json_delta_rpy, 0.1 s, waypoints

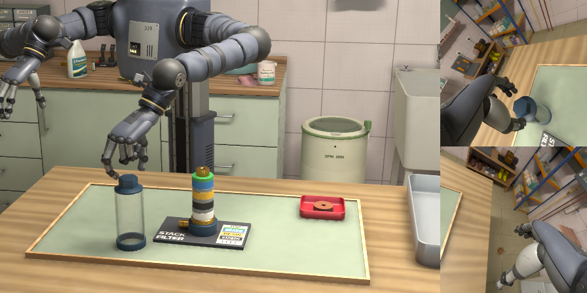R 593 7 241, 0 0 -100, 100 0 0, 96, tips 15 -12 123, 21 106 124, 4 106 125, -13 107 122, -28 104 102. L 665 437 195, 0 0 -100, -96 29 0, 53, tips 16 -13 125, 24 -80 125, 6 -81 125, -10 -40 66, -22 -39 59. Base. Camera 1605 1353 693, -77 -55 -33, -58 81 0

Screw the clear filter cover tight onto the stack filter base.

{"right": {"position": {"x": 0.0, "y": 0.2, "z": -0.7}}, "left": {"position": {"x": -1.6, "y": -1.2, "z": -18.0}, "rotation": {"roll": 0.0, "pitch": 0.0, "yaw": -1.3}, "grip": 0.49, "thumb": {"thumb_x": -0.5, "thumb_y": -4.5, "thumb_z": -0.5}, "index": {"index_x": 0.0, "index_y": 3.0, "index_z": 0.0}, "middle": {"middle_x": 0.0, "middle_y": 3.0, "middle_z": 0.0}, "ring": {"ring_x": 0.0, "ring_y": -0.1, "ring_z": -0.3}, "little": {"little_x": 0.2, "little_y": -0.1, "little_z": 0.0}}, "base": {"forward": 0.7, "left": 0.0, "turn_left": 0.0}}
